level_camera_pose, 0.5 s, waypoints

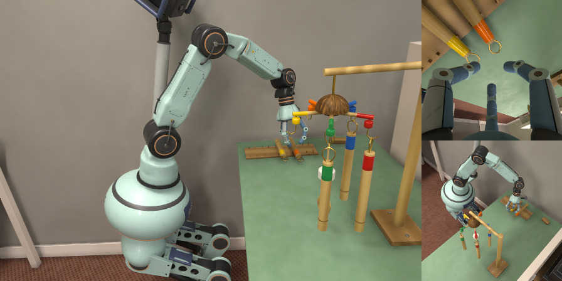R 280 545 1106, 10 95 -30, 39 -31 -87, 46, tips 0 -31 147, 27 16 146, -26 15 146. Base. Camera 641, -4 42 91, 100 9 0
R570636527510595470539469413046t500500500i500500500m500500500 B500500500

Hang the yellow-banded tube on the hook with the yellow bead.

R559642552529595511548496412046i501500500
